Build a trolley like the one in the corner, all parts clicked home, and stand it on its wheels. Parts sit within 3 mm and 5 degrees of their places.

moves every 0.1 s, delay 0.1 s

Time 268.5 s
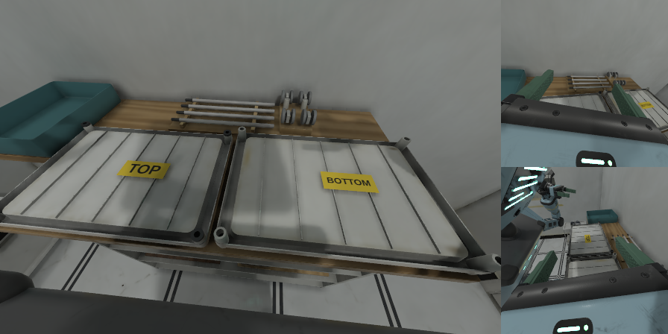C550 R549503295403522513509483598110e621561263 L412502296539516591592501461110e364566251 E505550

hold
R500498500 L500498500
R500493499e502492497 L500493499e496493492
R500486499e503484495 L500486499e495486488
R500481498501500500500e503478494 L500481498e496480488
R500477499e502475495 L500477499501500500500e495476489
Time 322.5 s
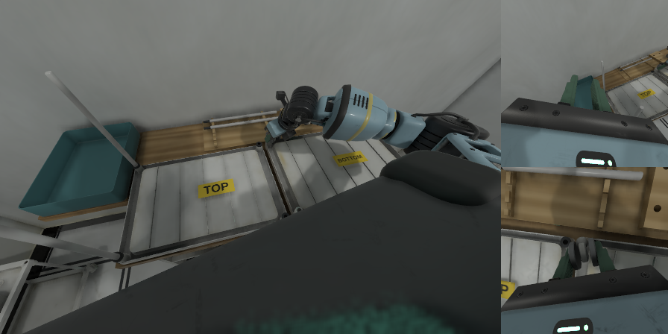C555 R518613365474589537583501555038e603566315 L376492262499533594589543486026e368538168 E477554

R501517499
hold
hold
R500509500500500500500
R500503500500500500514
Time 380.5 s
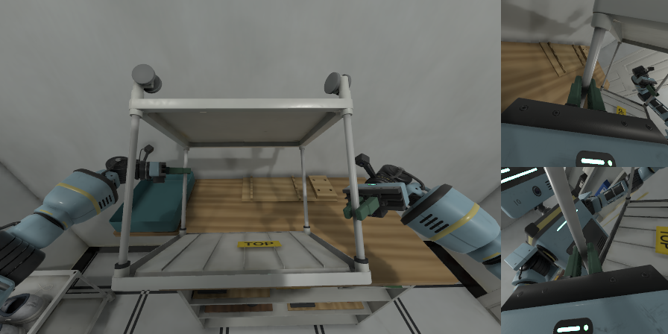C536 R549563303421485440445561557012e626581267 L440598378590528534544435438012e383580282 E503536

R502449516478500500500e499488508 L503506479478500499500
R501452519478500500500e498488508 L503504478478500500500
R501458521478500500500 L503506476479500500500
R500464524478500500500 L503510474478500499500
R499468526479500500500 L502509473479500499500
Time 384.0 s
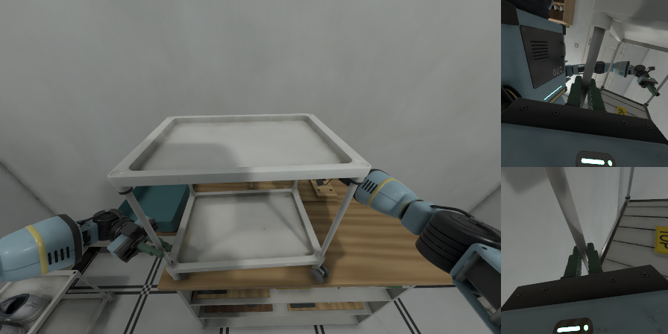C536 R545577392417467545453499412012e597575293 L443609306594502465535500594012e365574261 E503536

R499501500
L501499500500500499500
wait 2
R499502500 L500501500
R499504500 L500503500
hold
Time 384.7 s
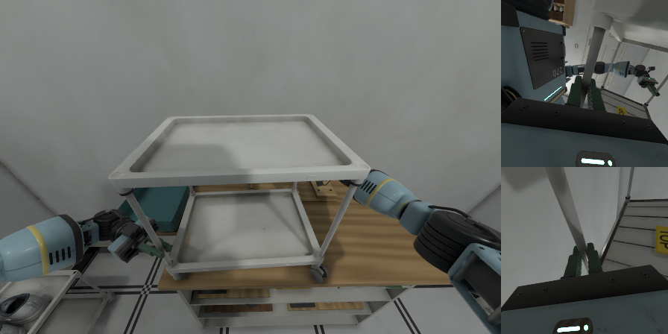C536 R545577392417467545453500412012e597576294 L443610306594503465535499594012e365575261 E503536

hold
R499503501 L500501500
R499502500500500499536 L500500500499500500536
hold
hold
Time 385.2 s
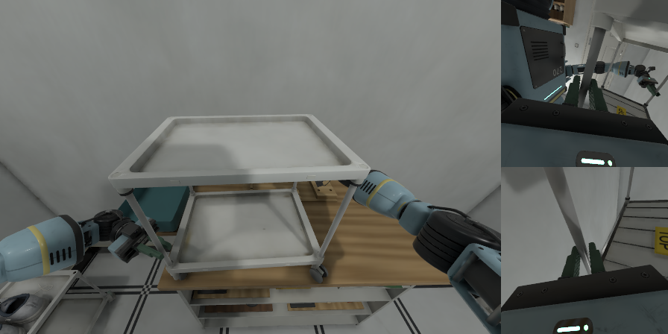C536 R544578392417467544453500412025e596576293 L443610306594502465535500594025e365575261 E503536

hold
R501498500
hold
R502500500 L499500500
R508503495 L492500503
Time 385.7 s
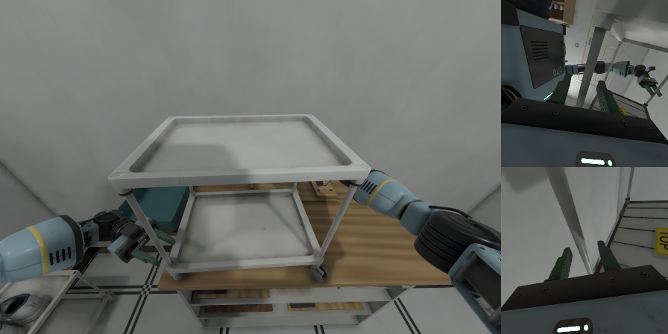C536 R545577392417467545453500412048e597576293 L443610306594502465535500594048e365575261 E503536

R517507490 L484499506e500495502
R525508487 L477498509
R530507484 L473497511501498500500
R535507481e529498482 L470495514500494500500
R536501480e530495481 L469490515500490500500
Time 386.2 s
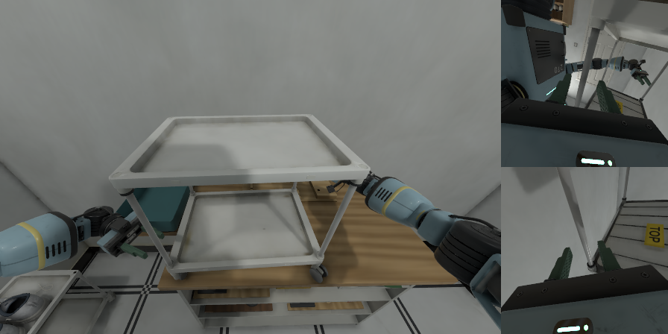C536 R556581386417468545453500412048e604577288 L432609310595502467533500595048e365573262 E503536

R530498483e523496484 L470488515500487500500
R521497488500500500500e514497488 L473488514500486500500
R511499494 L478491511500489500500
L486494508500493500500
L493498504500496500500
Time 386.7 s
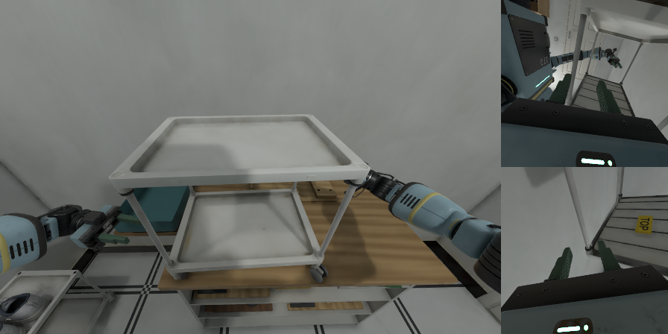C536 R569580380417468545452500412048e615575282 L418603318599502488512500599048e360568255 E503536

hold
hold
hold
hold
hold
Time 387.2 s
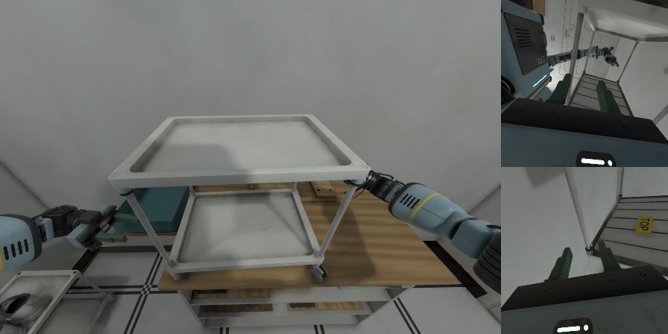C536 R568581380417468545453500412048e615576281 L417603318600502491509499600048e360567254 E503536

hold
hold
hold
hold
hold
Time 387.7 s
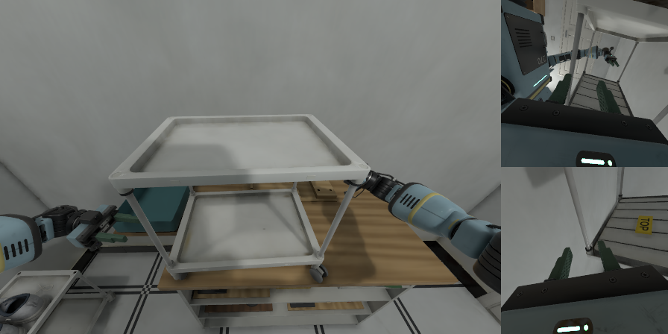C536 R568581380417468545453500412048e615575281 L417603318600502490510499600048e360567254 E503536

done
